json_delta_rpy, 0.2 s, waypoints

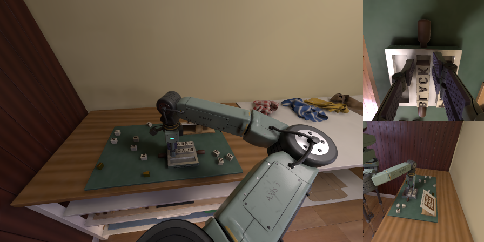R 602 -10 61, 0 0 -100, 100 1 0, 31. Base. Camera 242 -10 515, 78 -9 -62, -11 -99 0

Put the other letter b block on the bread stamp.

{"arm": {"position": {"x": 8.1, "y": 1.1, "z": 24.3}, "rotation": {"roll": 0.1, "pitch": -0.1, "yaw": -0.3}, "grip": 0.25}, "base": {"forward": -0.6, "left": -0.3, "turn_left": 0.0}}
